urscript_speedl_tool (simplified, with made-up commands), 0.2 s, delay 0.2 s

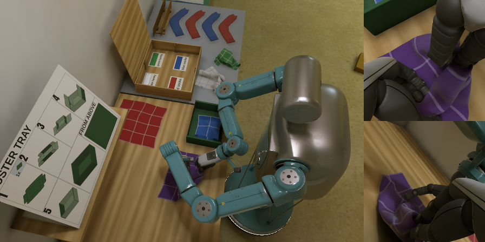R 91 1168 458, -15 99 -1, -98 -15 -9, 0, tips 15 38 126, 21 50 126, 5 49 125. L 17 1218 441, 18 78 -60, -18 -57 -80, 36, tips 15 -22 124, 21 -73 125, 4 -73 125. Base. Camera 1256, 0 85 52, 100 0 0

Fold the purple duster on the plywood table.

right: speedl(in_tool([0.000, 0.000, 0.000, 0.00, 0.00, 0.00]), a=5)
right: rq_move(255)
right: set_thumb([0.000, 0.000, 0.000])
right: set_index([0.000, 0.000, 0.000])
right: set_middle([0.000, 0.000, 0.000])
left: speedl(in_tool([0.000, 0.000, 0.000, 0.00, 0.00, 0.00]), a=5)
left: rq_move(188)
left: set_thumb([0.000, -0.009, 0.000])
left: set_index([0.000, 0.011, 0.000])
left: set_middle([0.000, 0.011, 0.000])
set_base([0.000, 0.000, 0.00])
